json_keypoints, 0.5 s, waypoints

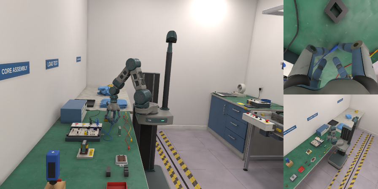R 67 -317 37, 7 -1 -100, 18 98 0, 25, tips 0 -22 157, 43 0 157, 0 22 157, -32 0 157. Base. Camera 1808 -324 607, -97 14 -18, 13 99 6
{"arm": {"points": [58.8, -315.4, 156.7, 63.3, -339.1, 36.9, 71.7, -294.6, 37.0], "thumb": [0.0, -22.0, 157.4], "index": [42.9, 0.0, 157.5], "middle": [0.0, 22.2, 157.0], "ring": [-32.1, 0.0, 157.2]}, "base": [0.0, 0.0, 0.000]}

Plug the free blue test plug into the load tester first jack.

{"arm": {"points": [58.9, -314.6, 139.1, 63.0, -338.5, 19.5, 71.8, -294.1, 19.4], "thumb": [0.0, -21.3, 158.2], "index": [42.7, 0.0, 157.7], "middle": [0.0, 22.3, 157.0], "ring": [-31.4, 0.0, 157.0]}}
